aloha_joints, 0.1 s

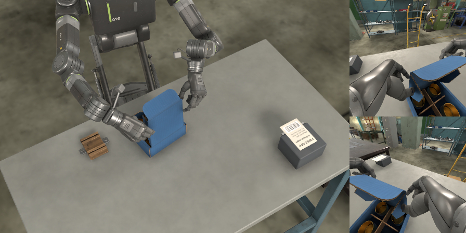R joints 87 15 -51 36 95 -73 -2, 673 -79 191, -26 54 -81, 89 46 2, 16, tips 14 24 125, 15 67 125, 7 43 74, -10 40 66, -22 40 59. L joints 61 18 -28 93 38 -85 59, 615 77 186, 13 -57 -81, -98 -20 -3, 16, tips 15 -25 124, 15 -67 125, 6 -44 74, -10 -41 66, -21 -39 59. Torso joints 288. Base. Camera 1638 -290 1634, -55 18 -81, 33 95 -1
[1.060, 0.308, -0.488, 1.621, 0.660, -1.476, 1.034, 0.16, 0.015, -0.025, 0.124, 0.015, -0.067, 0.125, 0.006, -0.044, 0.074, -0.010, -0.041, 0.066, -0.021, -0.039, 0.059, 1.521, 0.267, -0.896, 0.624, 1.656, -1.272, -0.031, 0.17, 0.014, 0.024, 0.125, 0.015, 0.067, 0.125, 0.007, 0.043, 0.074, -0.010, 0.040, 0.066, -0.022, 0.040, 0.059, 0.288, 0.000, 0.000, 0.000]

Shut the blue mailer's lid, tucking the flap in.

[1.052, 0.323, -0.494, 1.624, 0.739, -1.431, 0.893, 0.17, 0.017, -0.024, 0.124, 0.015, -0.067, 0.125, 0.006, -0.044, 0.074, -0.010, -0.041, 0.065, -0.021, -0.040, 0.059, 1.517, 0.250, -0.864, 0.585, 1.693, -1.334, -0.218, 0.16, 0.016, 0.025, 0.124, 0.015, 0.067, 0.125, 0.007, 0.043, 0.074, -0.010, 0.040, 0.066, -0.021, 0.040, 0.059, 0.288, 0.000, 0.000, 0.000]
